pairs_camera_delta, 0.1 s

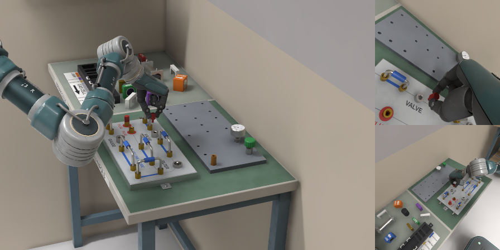R -97 -30 1727, -3 89 45, 93 -14 34, 0, tips 15 38 123, 16 59 125, 7 45 63, -10 42 56, -22 42 51. Base. Camera 840, 2 -89 -45

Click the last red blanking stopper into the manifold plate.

position x=-42 y=-4 z=+20 rotation rx=-0.1 ry=-0.2 rz=+0.2 thumb thumb_x=+4 thumb_y=+33 thumb_z=-17 index index_x=+7 index_y=-33 index_z=-19 middle middle_x=+0 middle_y=+0 middle_z=+0 ring ring_x=+0 ring_y=+2 ring_z=-1 little little_x=+1 little_y=-1 little_z=+0 | base forward=+0 left=+0 turn_left=+0.0
